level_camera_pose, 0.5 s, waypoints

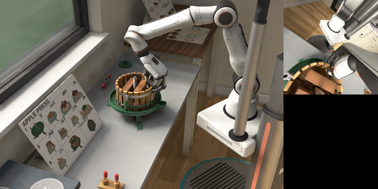R 52 976 1522, -18 98 7, 92 19 -35, 9, tips 23 51 175, 33 82 177, 9 82 177, -14 61 79, -31 59 72. Base. Camera 1148, 0 56 83, 100 0 0
R513744630482598507592519465009t500500500i500500500m500500500r500500500l500500500 B500500500

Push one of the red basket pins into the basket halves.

R513736630481598507592520465009r500500501l501500500 B501500500
